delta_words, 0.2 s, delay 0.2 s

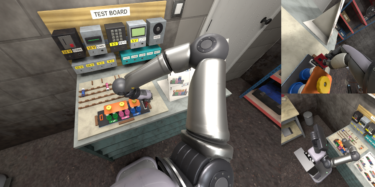R 27 468 315, 8 100 6, 97 -9 23, 0, tips 13 37 103, 20 46 107, 4 46 106, -9 36 47. Base. Head -25 52. Camera 1385, 0 79 61, 100 0 0

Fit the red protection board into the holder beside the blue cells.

R left 4 tipaway 1 ccw 3 tipright 2t502523488i496481491m500486492r500500500 B500500500
